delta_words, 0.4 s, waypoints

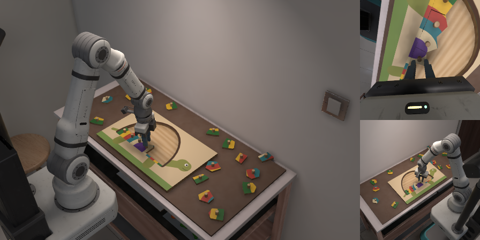R -178 1205 1315, 0 100 0, 30 0 95, 21. Base. Camera 2068, -2 64 77, 100 3 0

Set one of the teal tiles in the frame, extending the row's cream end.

R right 114 up 14 near 16 tipaway 1 cw 27 tipleft 2 open 7 B500500500
